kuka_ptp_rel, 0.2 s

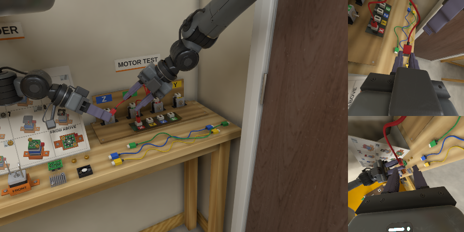R joints 50 81 -95 124 -33 16 -65, 248 -211 188, -9 75 -66, 6 -66 -75, 38. L joints -13 22 -59 116 -2 -38 18, 229 -123 141, 36 -72 -60, -76 -60 26, 19. Torso joints 747. Base. Camera -428 -457 479, 88 16 -44, 16 -99 -2

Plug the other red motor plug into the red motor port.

R: PTP_REL {A1 -0.75, A2 -1.46, A3 -0.41, A4 1.42, A5 0.49, A6 -2.32, A7 -5.82}
L: GRIP(0.2)
